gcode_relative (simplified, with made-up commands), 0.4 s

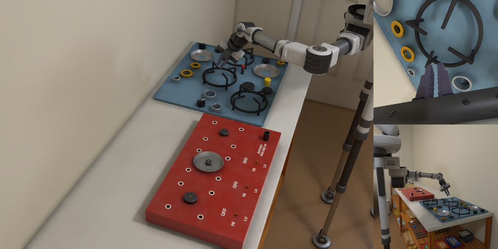R 776 143 119, 45 -8 -89, -88 15 -45, 8. Base. Camera 316 1848 1164, 26 -74 -62, -93 -36 4

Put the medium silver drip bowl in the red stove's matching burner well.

G91 G1 X37.8 Y-88.7 Z-12.0 A-0.1 B0.2 C-9.7 S9.2
